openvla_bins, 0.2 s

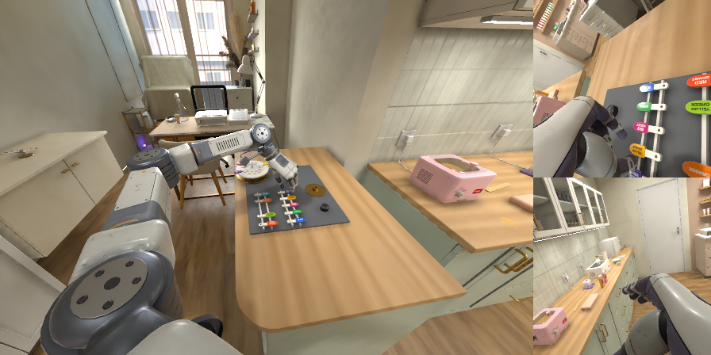R 498 93 -16, 20 0 98, 96 -21 -20, 96, tips 15 -12 123, 21 106 124, 4 106 125, -13 107 122, -28 104 102. L 76 40 677, 16 69 70, -78 -34 52, 13, tips 15 -27 125, 15 -67 126, 7 -44 74, -9 -40 66, -21 -39 60. Base. Head 43 34. Camera 493, 0 -83 -56

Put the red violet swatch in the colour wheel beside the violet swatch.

128 128 128 128 128 128 255 128 128 128 128 128 128 128 128 128 128 128 128 128 128 128 141 138 124 128 172 160 35 128 128 128 128 128 128 128 128 128 128 128 128 128 128 128 128 128 128 128 128
